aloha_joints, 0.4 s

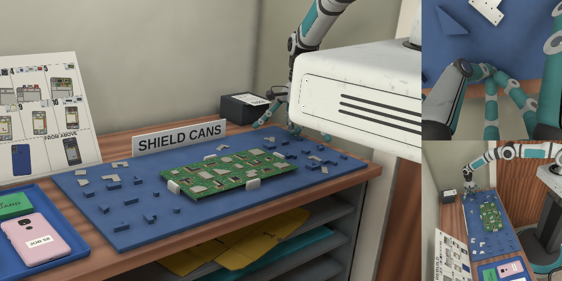R joints 40 86 39 0 55 28, 607 -451 27, 0 0 -100, 38 -93 0, 6, tips 0 -11 145, 106 -35 135, 7 8 145, -8 10 145, -107 -35 134. Torso joints 888. Base. Camera -129 623 474, 66 -66 -36, -69 -72 5
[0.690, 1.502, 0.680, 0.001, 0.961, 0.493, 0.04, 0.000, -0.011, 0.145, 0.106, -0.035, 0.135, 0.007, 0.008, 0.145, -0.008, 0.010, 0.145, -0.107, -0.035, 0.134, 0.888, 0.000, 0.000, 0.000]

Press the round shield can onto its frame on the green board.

[0.684, 1.402, 0.815, 0.000, 0.928, 0.482, 0.00, 0.000, -0.008, 0.144, 0.101, -0.033, 0.140, 0.003, 0.005, 0.144, -0.005, 0.007, 0.144, -0.098, -0.032, 0.141, 0.888, 0.000, 0.000, 0.000]
